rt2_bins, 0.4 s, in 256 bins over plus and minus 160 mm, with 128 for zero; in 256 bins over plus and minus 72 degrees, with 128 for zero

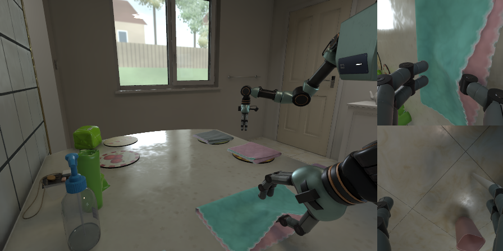R 516 -399 753, 0 0 -100, 0 100 0, 126, tips 0 -75 146, 12 74 147, -12 74 147. L 434 540 806, 50 -52 -69, -47 51 -72, 32, tips 0 25 146, 12 -24 146, -12 -24 147. Camera 500 945 1074, 28 -93 -24, -96 -29 -1

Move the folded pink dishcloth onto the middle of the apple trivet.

0 128 128 128 128 128 128 0 128 128 128 128 128 128 128 128 128 128 128 133 128 128 128 194 128 128 128 128 128 128 128 128 128
